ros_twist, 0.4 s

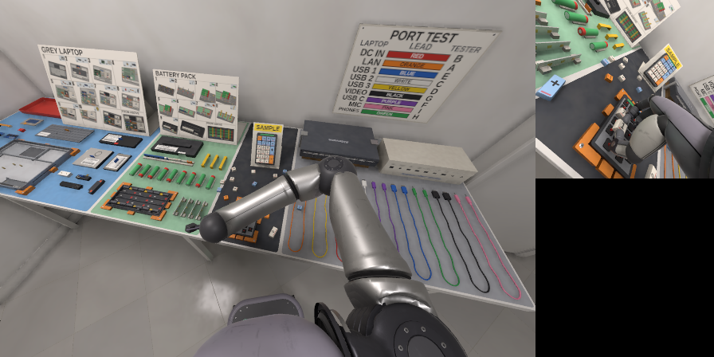R 399 63 38, -1 0 -100, 94 -35 -1, 7, tips 15 25 90, 15 51 92, 5 37 56, -8 35 50. Base. Head -8 52. Camera 125 -11 608, 61 -9 -79, -14 -99 0

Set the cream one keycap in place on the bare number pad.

twist: {linear: {x: -0.002, y: -0.001, z: -0.016}, angular: {x: 0.00, y: -0.01, z: -0.04}}
gripper: {position: 0.000}
thumb: {thumb_x: 0.000, thumb_y: 0.000, thumb_z: 0.000}
index: {index_x: 0.000, index_y: 0.000, index_z: 0.000}
middle: {middle_x: 0.000, middle_y: 0.000, middle_z: 0.000}
ring: {ring_x: 0.000, ring_y: 0.000, ring_z: 0.000}
cmd_vel: {linear: {x: 0.000, y: 0.000}, angular: {z: 0.000}}
head: {pan: 0.00, tilt: 0.00}
